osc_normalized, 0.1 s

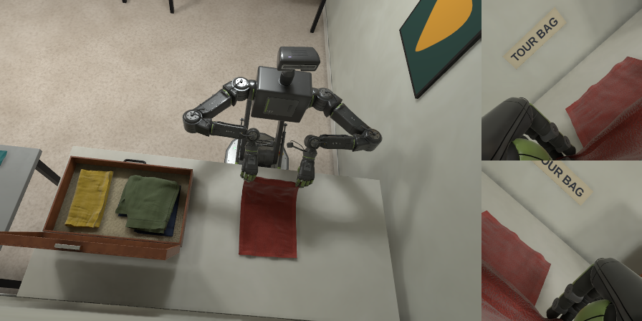R 479 -120 178, 28 -1 -96, 96 6 28, 0, tips 11 37 124, 22 50 126, 3 51 127, -13 47 122, -27 49 109. L 479 119 180, 27 0 -96, -96 9 -27, 0, tips 17 -38 125, 22 -53 127, 4 -52 126, -13 -47 122, -27 -49 109. Base. Camera 1047 -262 1516, -44 6 -90, -8 99 10

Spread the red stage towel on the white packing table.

[-0.056, -0.001, -0.062, 0.001, 0.016, -0.001, 1.00, 0.000, 0.000, 0.000, 0.000, 0.000, 0.000, 0.000, 0.000, 0.000, 0.000, 0.000, 0.000, 0.000, 0.000, 0.000, -0.053, 0.002, -0.063, 0.001, 0.017, -0.001, 1.00, 0.000, 0.000, 0.000, 0.000, 0.000, 0.000, 0.000, 0.000, 0.000, 0.000, 0.000, 0.000, 0.000, 0.000, 0.000, 0.000, 0.000, 0.000]
